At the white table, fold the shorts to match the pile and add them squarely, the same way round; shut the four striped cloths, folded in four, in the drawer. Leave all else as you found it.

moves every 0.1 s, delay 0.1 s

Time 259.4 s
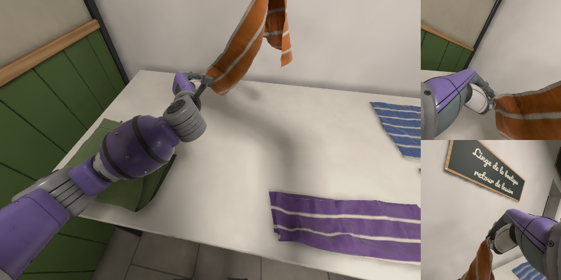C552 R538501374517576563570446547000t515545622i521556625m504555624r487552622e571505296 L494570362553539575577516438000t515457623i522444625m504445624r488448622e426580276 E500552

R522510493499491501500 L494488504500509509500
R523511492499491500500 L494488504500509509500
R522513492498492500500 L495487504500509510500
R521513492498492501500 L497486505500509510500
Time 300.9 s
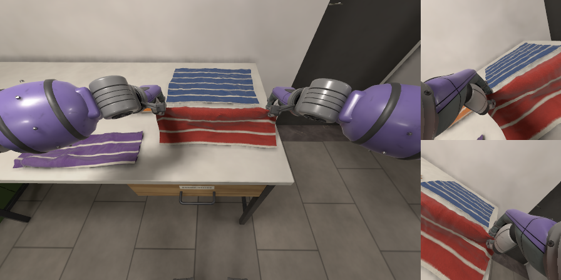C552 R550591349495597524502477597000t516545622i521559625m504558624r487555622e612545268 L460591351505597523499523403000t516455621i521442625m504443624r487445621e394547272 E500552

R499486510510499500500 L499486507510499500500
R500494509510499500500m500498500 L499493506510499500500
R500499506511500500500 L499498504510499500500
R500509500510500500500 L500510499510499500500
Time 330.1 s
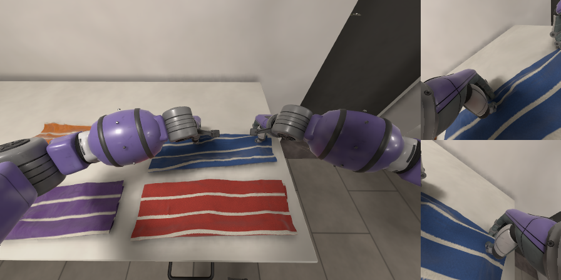C552 R543616342498600502499498600009t516540621i521562624m504566624r487565622e604557271 L488616340502600502500502400013t516463622i521437624m504433624r487436622e417565283 E500552

R500501496t500505499i500495499m500496499r500496500 L500502497t500499501i500505500m500505500r500504500
R500501497i500495499m500496500r500497500 L500502497i500504500m500505500
R500501497t500504499i500495499r500497500 L500502497t500498501i500505500m500505500r500505500
Rt500504499i500494499m500497500r500497500 L500502497m500505500
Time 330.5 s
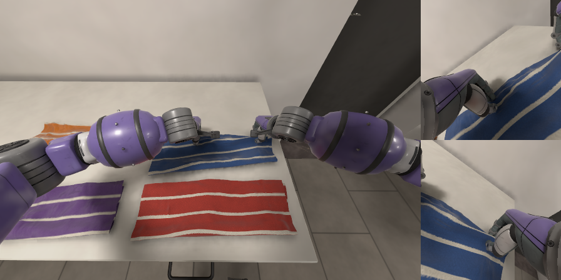C552 R543616341498600502499498600003t517543621i521560624m504562624r487561622e605557270 L488616339502600502500502400009t515463624i521441626m504438625r487440622e417565283 E500552

R500502498t500505498m500497499 Lm500505500
Ri500493498m500497499r500498499 Lt500495498i499506498m500502499r500505500
Rt500506498m500497499 Lt501488496i499510497m500504498r500505500
Lt501484494i499512496m500505498
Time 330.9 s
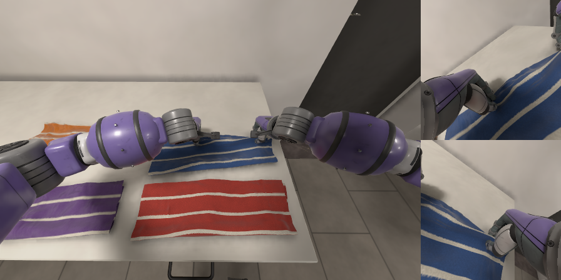C552 R543616340498600502499498600002t517543621i521559624m504560624r487558622e605557270 L488616338502600502500502400004t515461624i521443626m504442626r487445622e417565283 E500552

Rm500497499r500499500 L499502499
Ri499493498
Lt501485495r500501500
Rt500506498
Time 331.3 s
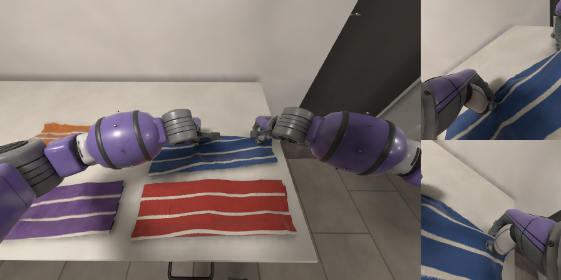C552 R543616340498600502499498600001t517543621i521559625m504560624r487557621e605557270 L488616338502600502500502400000t516459624i521444626m504444625r487449622e417565282 E500552

Rm500497499r500499500 Lt501485494i499512495
Rt500507498 Lm500504498r500501500
Ri500492498 Li500512496
L500500500t501490496i500510497m500503499r500499500
R501503499m500496499r500499500 L500497500t500499499i500503499m500499500r500495500
Rt500508497 L501493500t500506501i500497500m500496501r500491500e500494504
Ri499492497 L502490501t500506501i500498500m500497501r500494500
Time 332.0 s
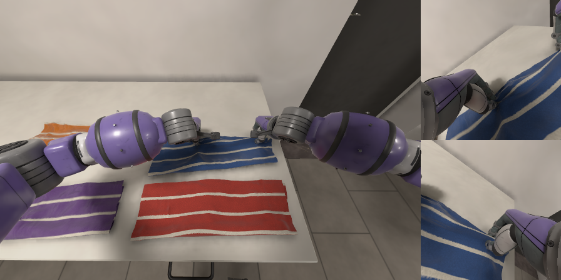C552 R543616340498600502499498600001t517543621i521558625m504559624r487556622e605557270 L488615338502600501500501400000t515459623i521445626m504445625r487448622e417565282 E500552

L503493500t500510501i500493500m500495501r500493500
Rr500499500 L503497499t500504500i500498500m500498500r500498500
L502499498t500506500i500494500m500494500r500494500
L502500498t500501500i500498500m500498500r500498500
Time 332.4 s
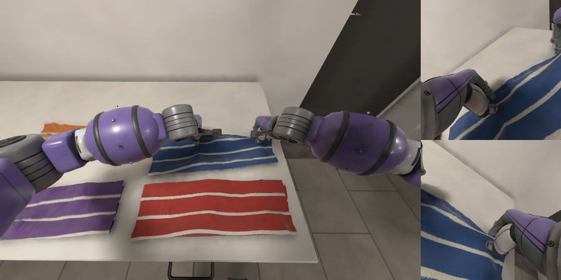C552 R543616340498600502499498600001t517543621i520558625m504559624r487555622e605557270 L489613337502600502500501400012t515467624i521440626m504440626r487439622e417564284 E500552

L503501499t500506500i500493500m500494500r500493500
L503501499t500502500i500498500m500498500r500498500
L502500499t500507500i500494500m500494500r501493500
L502500498t500502500i500499500m500498500r501498500
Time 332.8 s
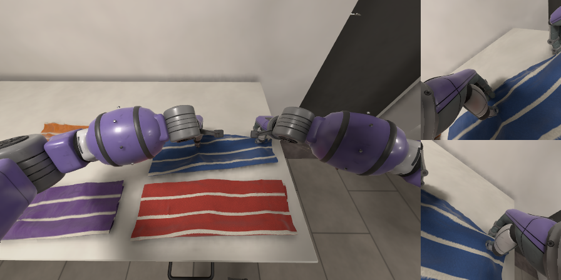C552 R543616340498600502499498600001t517543621i520558625m504559624r487554622e605557270 L490613337502600502500502400022t515471624i521434626m504434625r487434622e418564284 E500552

L502500498t500507500i500494500m500494500r500494500
L502500498t500502500i500498500m500498500r500499500
L503500499t500507500i500493500m500494500r500494500
L503500499t500502500i500498500m500499500r500499500
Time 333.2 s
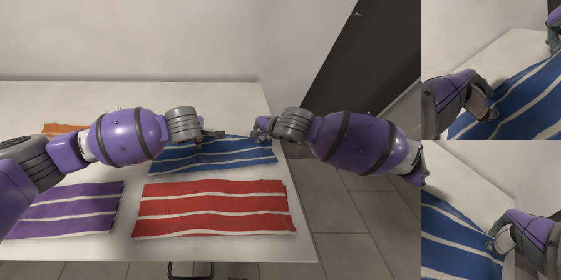C552 R543616340498600502499498600001t517543621i520558625m504559624r487554622e605557270 L491612336502600502500502400032t515477624i521430626m504429626r488429622e418564284 E500552

L502501499t500506500i500494500m500494500r500494500
Lt500505500i500495500m500495500r500495500
L501500499
hold
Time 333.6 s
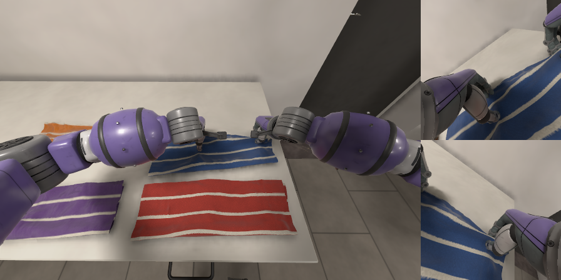C552 R543616340498600502499498600001t517543621i520558625m504559624r487554622e605557270 L491613335502600502500502400044t515482624i521423626m504424626r488423622e419565284 E500552

hold
hold
L500502503i500501500
L500504505t500499500m500501500r500501500
L500506507499500500500
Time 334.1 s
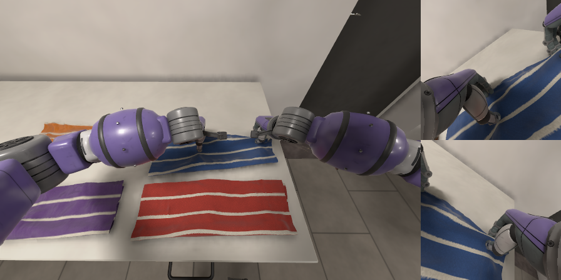C552 R543616340498600502499498600001t517543621i520558625m504559624r487554622e605557270 L492613336502600502500502400047t515484624i521422626m504422626r488422622e419565284 E500552

L500507507i500501500
L500508504
L500507501
hold
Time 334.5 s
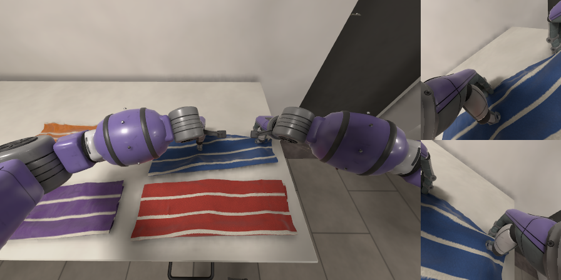C552 R543616340498600502499498600001t517543621i520558625m504558624r487554622e605557270 L492616338502600501500501400046t515483624i521423626m504423626r488422622e420565284 E500552

L500503500
Lt501499500
hold
Lt501499500i500501500r500502500
L500503499501500500500t501498500m500501500r500501500
L500503499502500500500t501497500i500504500m500503500r500503500
L499503498502500500500t501496500m500501500r500506500
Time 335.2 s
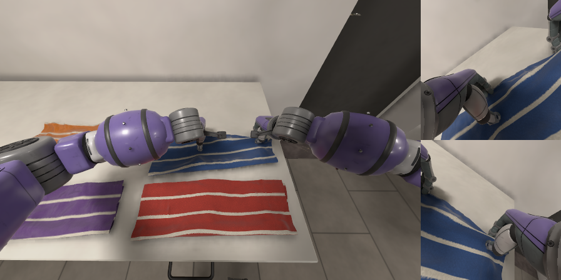C552 R543616340498600502499498600001t517543621i520558625m504558624r487554622e605557270 L492616338502600502500502400045t514484624i521424626m504423625r488423622e420566284 E500552

L499503497t501489499i500506499m500503499r500506500
L500503496501500500500t502483497i500509498m500505499r500505500
L500503496502500500500t502482497i500509498m500506499r500503500
L499503497t501487497i500507498m500505499r500504500
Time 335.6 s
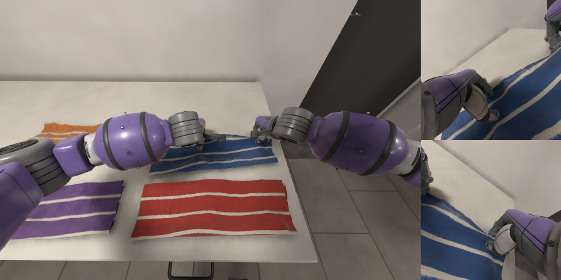C552 R543616340498600502499498600001t517543621i520558625m504558624r487554622e605557270 L492616337502600503500503400030t515475623i521431625m504427625r488430622e419566283 E500552

L499502497t501492498i500506499m500505499r500505500
L500501497t500495499i500505500m500505500r500505500
L500501496t500496500i499504500m500504500
L500501496t500496500i499504500m500504500r500503500
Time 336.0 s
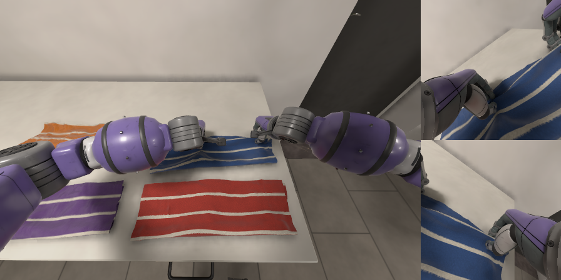C552 R543616340498600502499498600001t517543621i520558625m504558624r487554622e605557270 L492616336502600505500505400010t516462620i521439623m504434624r488435622e419567283 E500552

L500501497t500496499i500505499m500504500r500504500
L500501497t500496499i500505499m500504500r500504500
L500501497t500495499i500505499m500504500r500504500
L500502497i500505499
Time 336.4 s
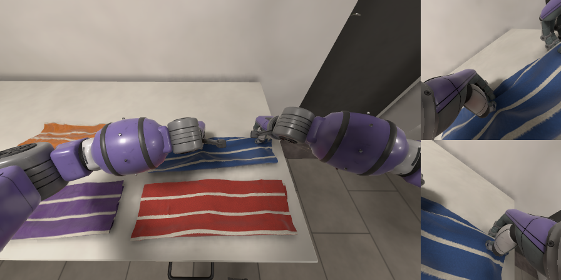C552 R543616340498600502499498600001t517543621i520558625m504558624r487554622e605557270 L492616334502600505500505400004t516459621i521442624m504438624r488440622e418567282 E500552

L500502498t500494498i500506498m500504499r500503500
Lm500504499
Lt500493498
Li500506498r500502499
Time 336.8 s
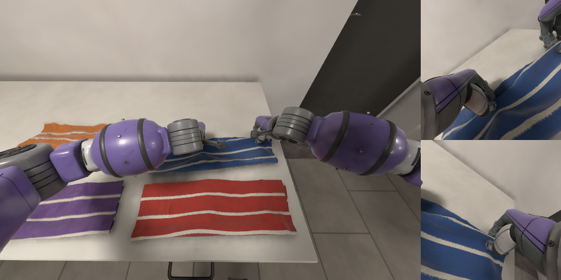C552 R543616340498600502499498600001t517543621i520558625m504558624r487554622e605557270 L492616333502600505500505400002t516459621i521443624m504440624r488443622e418567282 E500552

L500502499i500507498m500504499
hold
Lt500493497r500501500
Lt500492497m500504499r500501500
Li499508498
hold
R501501500 L499501499m501505499r500501500
R501499499 L499498499500499501500t500491497r500502500e499496502
R500494498 L500493499i499508497
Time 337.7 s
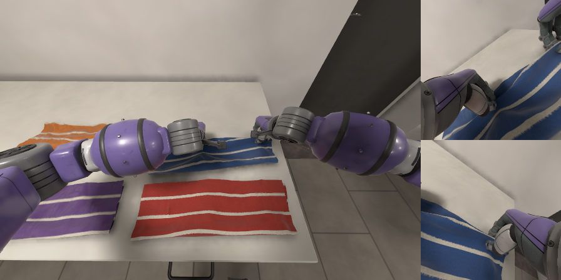C552 R543616340498600502499498600000t517543621i520558625m504558624r487554622e605557270 L492616333502600505500505400002t516459622i521444625m504441625r488445622e418567282 E500552

R500489498i500492497m500497499 L500488498500500500500m500504498
R500487497i500492497 L500486496t500490496i500508497r500501500
R500487494499500500500t500508497 L500487494498500500500
R500488492498500500500 L500489492497500500500
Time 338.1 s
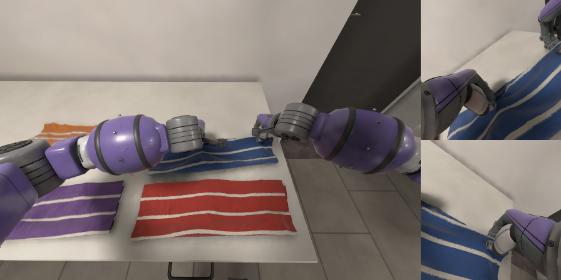C552 R543612338498600502499498600000t516543621i521558625m504557624r487554622e606556270 L491612332502600505500505400000t516459622i520444625m504444624r488447622e418565283 E500552

R500489491497500500500 L500489491497500500500
R500489490 L500489490497500500500
R500489490498500500500 L500489490497500500500
R500489491497500500500 L500489490496500500500
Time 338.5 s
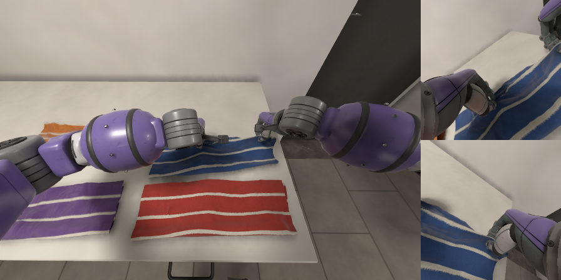C552 R543607334498600499499501600000t516543621i521558625m504557624r487554622e608554269 L492607328502600501500501400000t516458622i521444625m504444624r488447622e417564283 E500552

R500489491 L500489490496500500500
R500491492498500500500e503492500 L500490491497500500500
R500493494498500500500 L500493493498500501500
R500496496 L500496496
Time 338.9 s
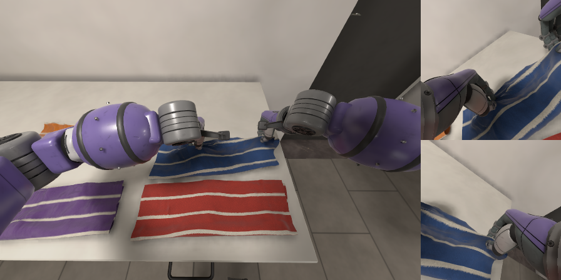C552 R543602330498600496499504600000t516543621i521558625m504557624r487554622e609551268 L492602323502600496501496400000t516458622i521444625m504444624r488447622e417562284 E500552

L500499499499500500500
L500500500
R500500500
hold
